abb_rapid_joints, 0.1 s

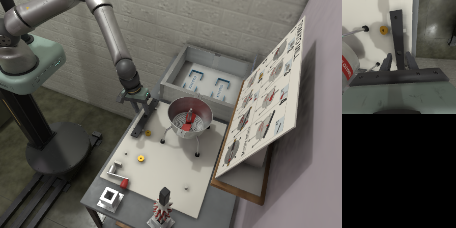R joints -42 61 -59 98 -105 -47 42, 642 32 72, 27 1 -96, -96 0 -27, 40. Torso joints 583. Base. Camera 965 -589 918, -18 60 -78, 93 37 7
MoveAbsJ [-42.3,61.4,-58.7,98.1,-104.6,-47.4,42.1], vmax, fine, tool0;
g_MoveTo 39.6;
Set_torso [583.1];
Set_base [0.0,0.0,0.0];

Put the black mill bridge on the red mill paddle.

MoveAbsJ [-40.2,64.2,-56.2,96.2,-102.4,-45.8,41.0], vmax, fine, tool0;
Set_base [0.0,-0.2,0.0];
